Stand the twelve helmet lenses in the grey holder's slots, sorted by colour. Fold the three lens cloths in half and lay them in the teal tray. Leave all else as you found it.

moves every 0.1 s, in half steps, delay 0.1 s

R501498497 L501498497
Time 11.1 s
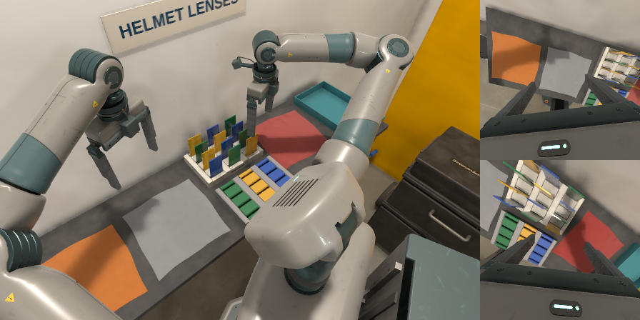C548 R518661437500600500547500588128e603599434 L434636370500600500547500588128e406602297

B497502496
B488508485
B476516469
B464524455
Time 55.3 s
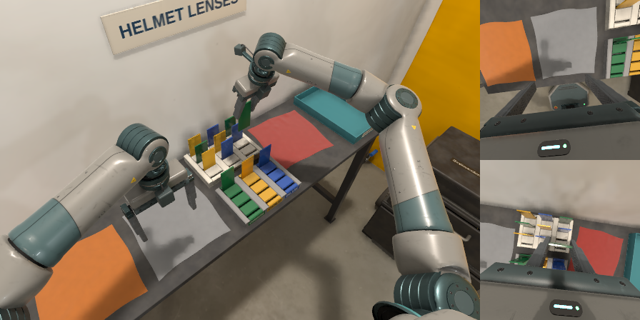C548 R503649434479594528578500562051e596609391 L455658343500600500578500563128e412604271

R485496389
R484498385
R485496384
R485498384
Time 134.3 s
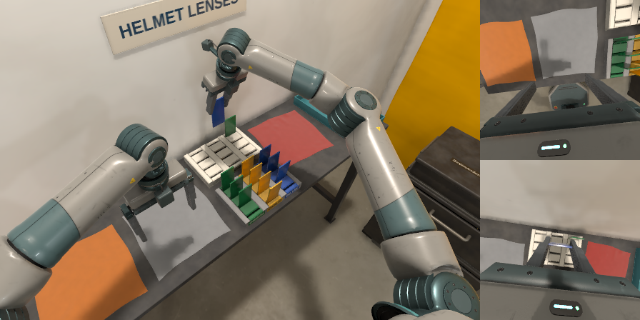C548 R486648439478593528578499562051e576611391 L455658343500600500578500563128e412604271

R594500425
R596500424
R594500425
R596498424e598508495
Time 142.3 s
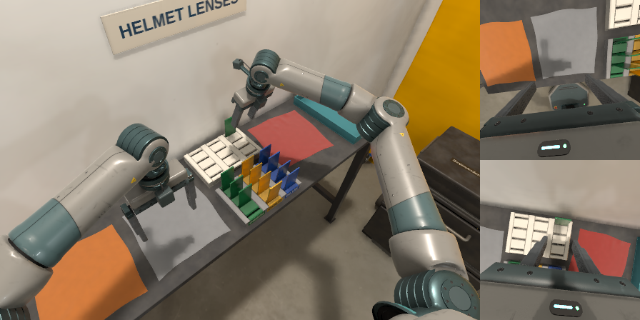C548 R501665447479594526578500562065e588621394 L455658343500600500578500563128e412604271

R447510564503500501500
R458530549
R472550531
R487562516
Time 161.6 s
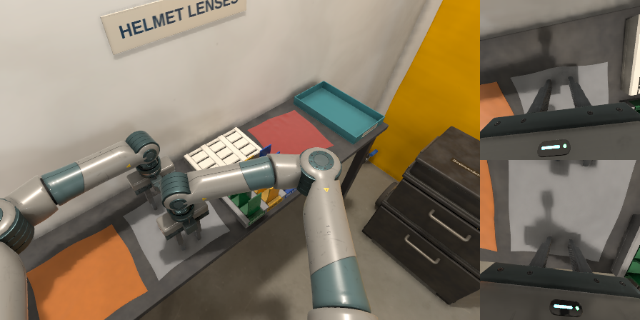C548 R462702350500600500580500560043e546633361 L436702385500600500580500559044e378628322

R499504498498500501496 L501506497500500500495
hold
hold
hold
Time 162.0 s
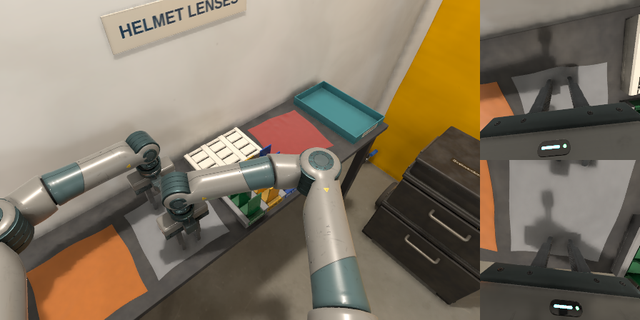C548 R462702350500600500580500559040e546633361 L436702385500600501580500560039e378628322

R498504496500500500493 L499506498498500501493
hold
R498504496 L499508498
R499498498500500500500 L499498498500500500500
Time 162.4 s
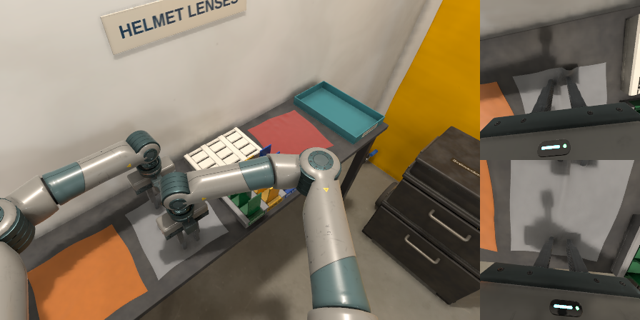C548 R462702350500600500580500559033e546633361 L436702385500600500580500560033e378628322

hold
hold
R499500498500500500503 L499498498500500500503
hold
hold
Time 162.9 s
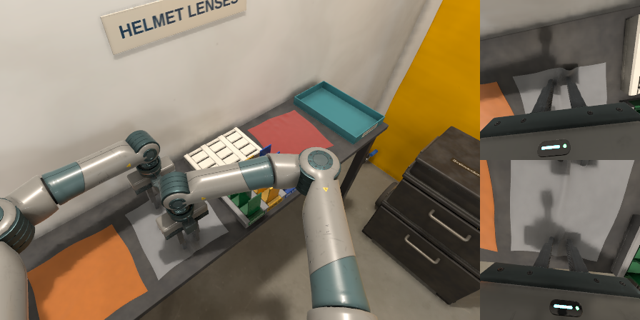C548 R462702350500600500580500559036e546633361 L436701385500600500580500559036e378628322

L501500497500500500496
L501502497
R501502497 L501506497
R501504497 L501510497
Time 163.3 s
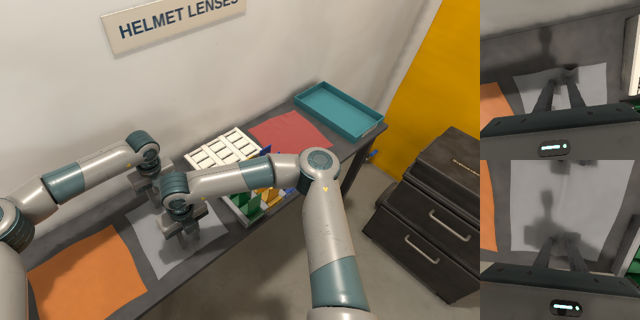C548 R462702350500600500580500559036e546633361 L436702385500600500580500560032e378628322

L501512497
hold
L499510498
R500506500 L499508498
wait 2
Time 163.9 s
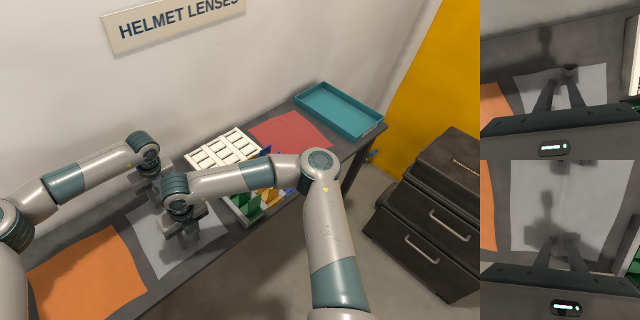C548 R462702350500600500580500559035e546633361 L436702385500600500580500560032e378629322

R499506498500500500490 L501508497500500500490
L501508497500500500490
R501504497
L501506497
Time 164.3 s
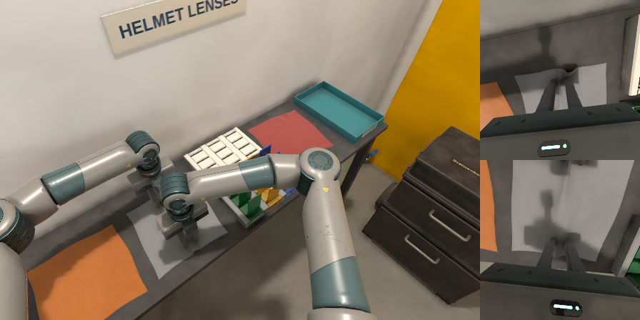C548 R462702350500600500580500559026e546633361 L436702385500600500580500560023e378628322

R502504499500500500490 L501506497500500500490
R502504499500500500490 L501506497500500500490
hold
L500506500500500500503
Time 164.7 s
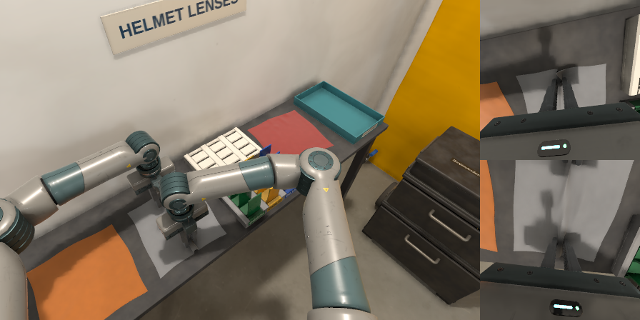C548 R462702350500600500580500559017e546633361 L436702385500600500580500560014e378628322

R501504497500500500492 L500506500500500500494
hold
R501506497
L501508497500500500503
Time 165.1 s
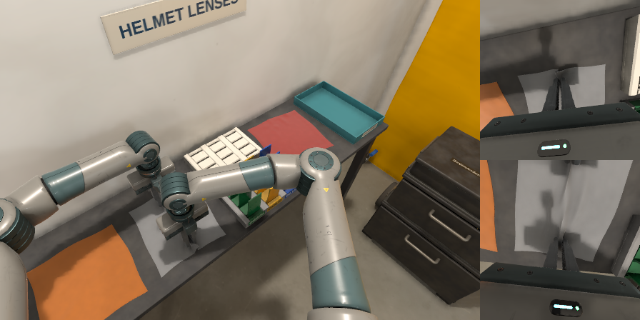C548 R462702350500600500580500559011e546633361 L436702385500600500580500560006e378628322

R501504497499500498495 L501506497500500500495
R501504497499500498495
R501506497499500498495
R501506497500500500495
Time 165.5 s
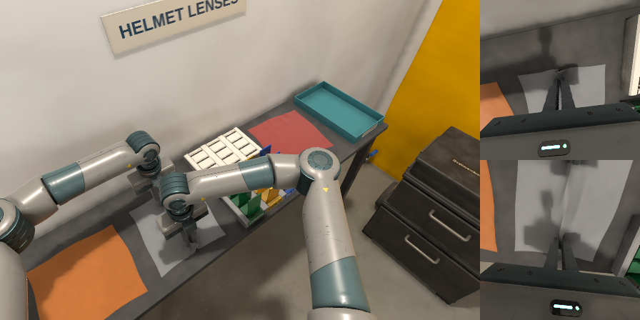C548 R462702350500600500580500559009e546633361 L436702385500600500580500559006e378628322

hold
R502504499
L499508498
hold
L499506498
hold
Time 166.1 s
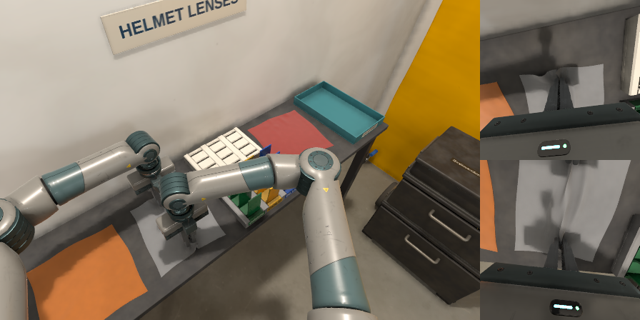C548 R462702350500600500580500559009e546633361 L436702385500600500580500559002e378628322

hold
R502500499 L499500498
R502492499 L499494498
R501484497 L499486498
R501476497 L501478497
R500470496 L501470497
R501466497 L501466497
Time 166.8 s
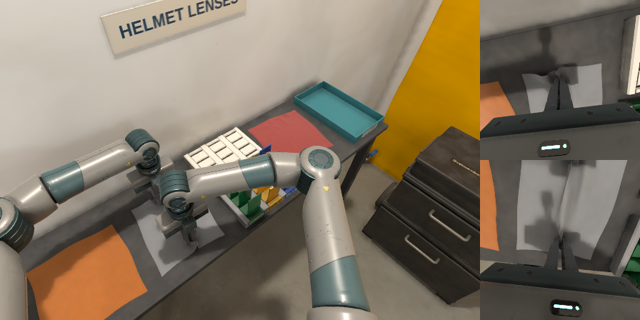C548 R462699350500600500580500559009e546631361 L436699385500600500580500559002e378627322

R501464497 L500462500
R499460498 L500458500
R501456497 L502454499
R501450497 L501452497
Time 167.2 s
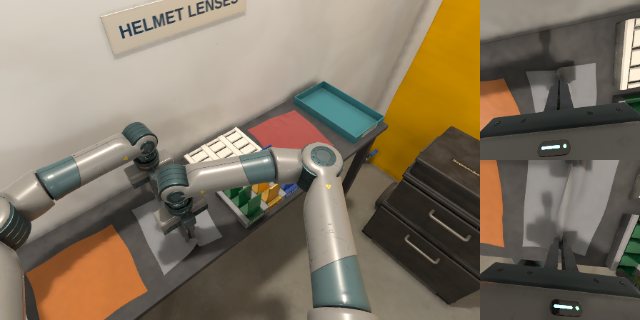C548 R462693350500600500580500559009e546628360 L436693385500600500580500560002e378623322

R501448497 L501448497
R499444498 L499444498
R499440498 L499440498
R501436497 L499436498
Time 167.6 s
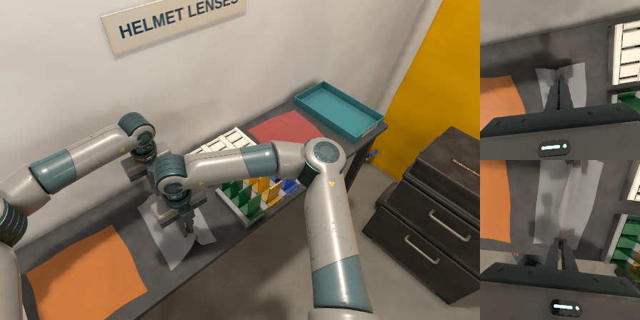C548 R462684350500600500580500559009e546623360 L436684385500600500580500560002e379619321

R501430497 L502432499
R500428496 L501428497
R501428497e496454491 L502426499
R500426496 L499426498
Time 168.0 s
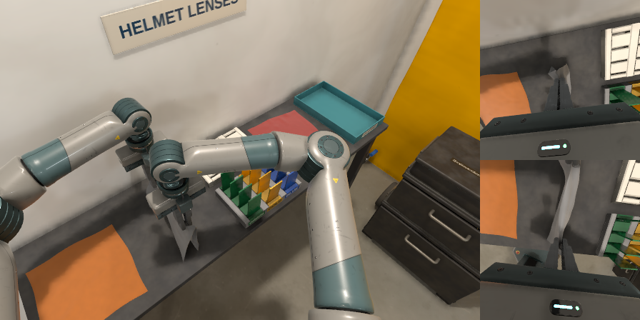C548 R462672350500600500580500559009e546616359 L436672385500600500580500559002e380613321

R501428497 L499430498
R501432497 L501432497498500501500
R501436497 L502436499
R501440497 L502438499
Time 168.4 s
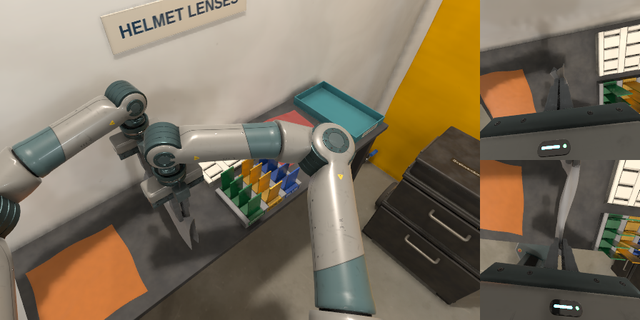C548 R462661350500600500580500559009e545609357 L436661385500600499580500559002e383607320

R501442497e496456486 L499444498
R501446497e500442480 L499446498
R501450497e498446481 L499450498
R501454497e499466487 L501454497
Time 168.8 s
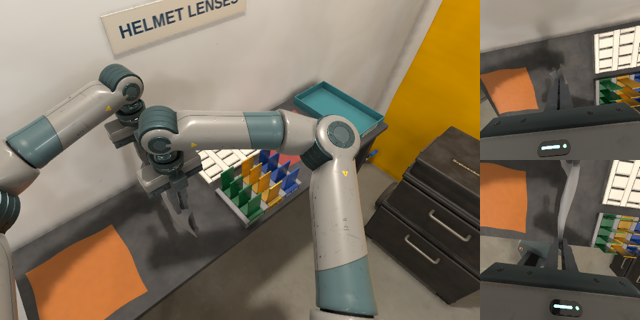C548 R462652350500600500580500559009e545600354 L436652385500600499580501559002e385602319

R501458497e496478491 L501458497
R501462497 L499464498
R499466498 L499468498
R498470496 L499470498
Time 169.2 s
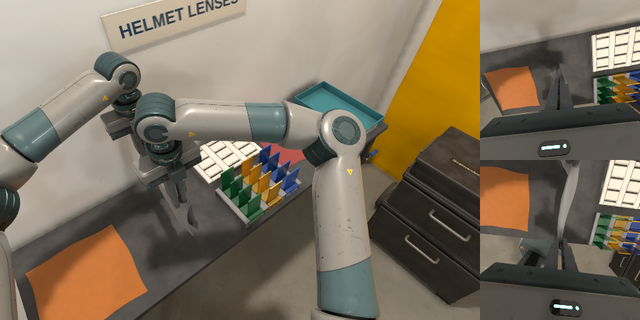C548 R463645350500600500580500559009e545596352 L436646385500600499580501560002e387599319

R500474496e495484493 L501474497
R501480497e499480492 L499478498
R501486497e499484494 L499486498
Re498492496
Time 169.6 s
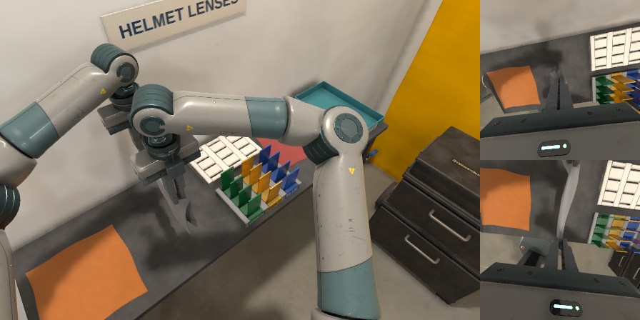C548 R462642350500600500580500559009e545593351 L436642385500600499580501560002e389597319

hold
hold
hold
hold
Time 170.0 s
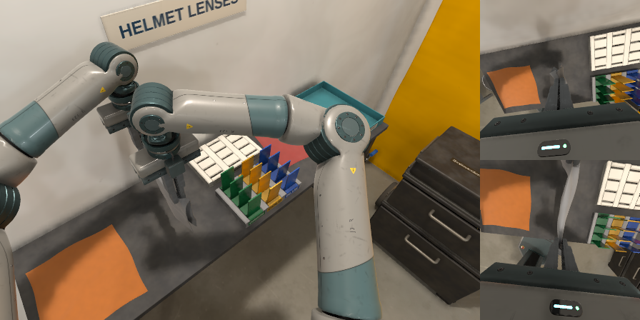C548 R462641350500600500580500559009e545592351 L436642385500600499580501560002e389597319

hold
hold
R501496497 L499496498
R501486497e497492503 L499486498e504486500
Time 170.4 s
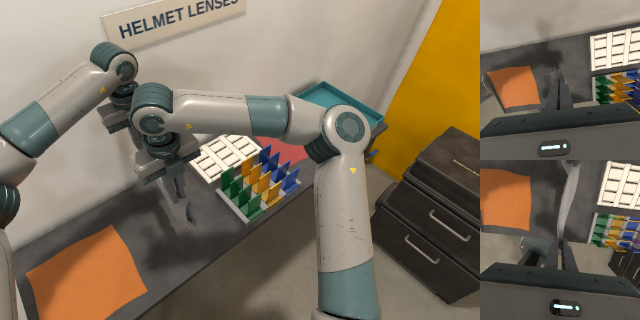C548 R462641350500600500580500559009e545592351 L436642385500600499580501560002e389597319

R501470497e497476503 L501470497e504470500
R501456497e497462503 L501456497e503456501
R500456496e497460503 L501456497e503458503
R500468496e496472502 L499468498
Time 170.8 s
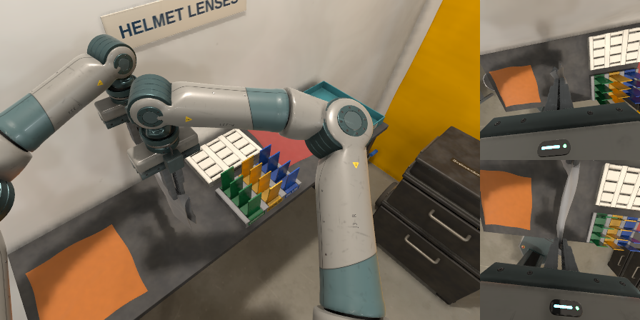C548 R462636350500600500580500559009e545587351 L437636385500600499580500560002e389591318

Re496488502 L499484498
hold
hold
hold
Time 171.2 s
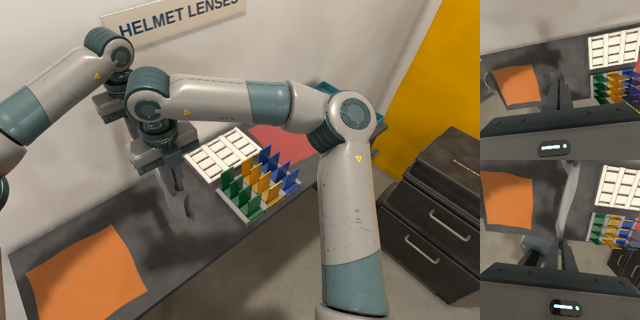C548 R462634350500600500580500559009e545585351 L436634385500600499580501560002e389589318

hold
R501498497 B501499500
B502495500
B505490500
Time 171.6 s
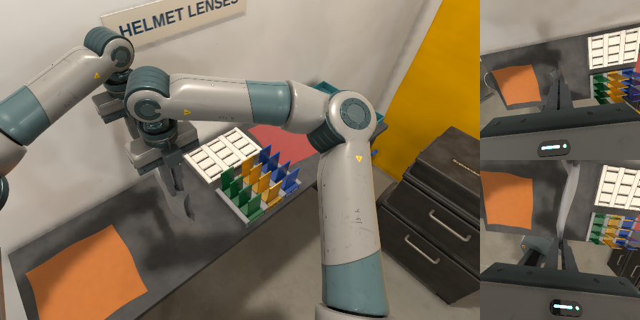C548 R463634350500600500580500559009e546585351 L437634385500600499580500559002e389589319

B508484500
B511479500
B513473500
B515468500
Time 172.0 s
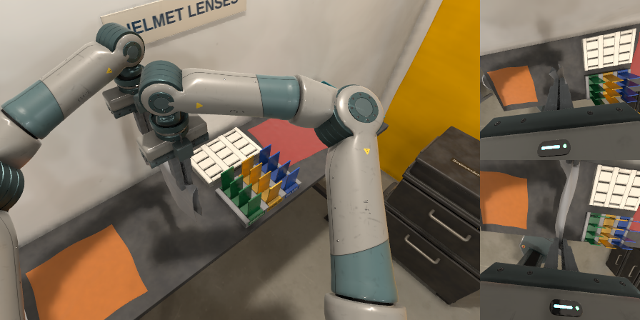C548 R470634356500600500580500559009e552585357 L444634391500600499580500559002e396589325

B518463500
B520459501
B523455501
B525450500
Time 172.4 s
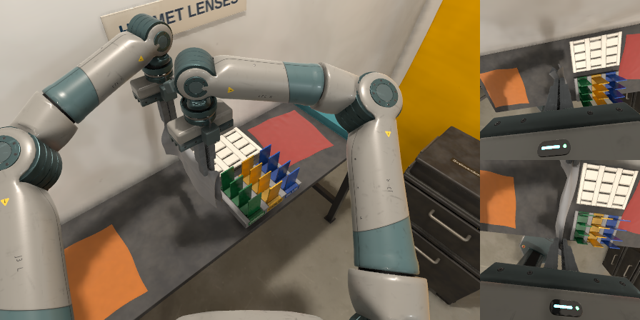C548 R483634367500600500580500560009e566585369 L457634402500600499580500560002e410589336

B527446500
B528443500
B529440500
B531437500
